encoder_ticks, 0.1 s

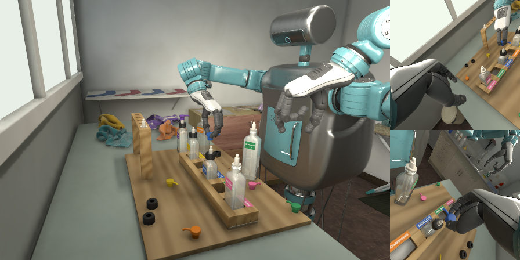R joints 107 21 -91 90 123 -63 -43, 439 25 212, 0 0 -100, -28 96 0, 18, tips 16 29 124, 24 61 125, 7 63 125. L joints 88 91 -48 120 108 -79 20, 386 347 312, -6 -20 -98, -95 30 0, 25, tips 15 -19 124, 15 -74 125, 7 -44 74. Torso joints 298. Base. Camera 749 745 447, -32 -90 -28, -94 33 2
3264,2285,1010,3070,3443,1331,1563,18,16,29,124,24,61,125,7,63,125,3054,3085,1500,3416,3271,1150,2275,25,15,-19,124,15,-74,125,7,-44,74,298,0,0,2048

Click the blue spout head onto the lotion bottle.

3263,2283,1011,3068,3444,1328,1560,3,17,46,119,23,52,122,6,54,122,3054,3086,1500,3417,3272,1151,2275,25,15,-18,124,15,-74,125,7,-44,74,298,0,0,2048
